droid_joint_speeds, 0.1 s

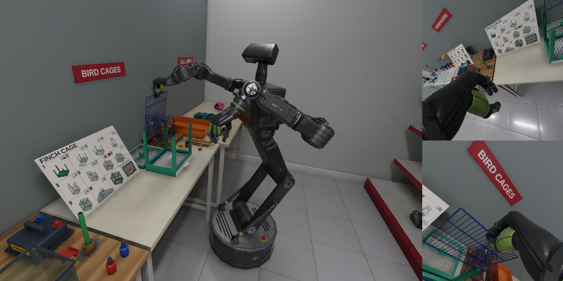R joints 112 4 -97 73 50 -107 86, 605 -66 425, 25 -38 -89, 78 -47 42, 0, tips 15 41 124, 24 51 126, 6 52 125, -10 43 58, -21 42 52. L joints 140 96 -110 123 85 -85 27, 374 409 355, -1 1 -100, -100 0 1, 23, tips 15 -28 124, 23 -65 126, 6 -66 125, -10 -40 66, -21 -38 59. Torso joints 471. Base. Camera 607 1142 691, -24 -88 -41, -97 24 5

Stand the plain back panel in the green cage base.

[-0.11, 0.00, 0.09, -0.42, 0.14, 0.19, -0.30, 1.00, 0.000, 0.000, 0.000, 0.000, 0.000, 0.000, 0.000, 0.000, 0.000, 0.000, 0.000, 0.000, 0.000, 0.000, 0.000, 0.00, -0.01, 0.00, 0.00, 0.00, 0.00, 0.01, 0.77, 0.000, 0.000, 0.000, 0.000, 0.000, 0.000, 0.000, 0.000, 0.000, 0.000, 0.000, 0.000, 0.000, 0.000, 0.000, 0.000, 0.000, 0.000, 0.00]
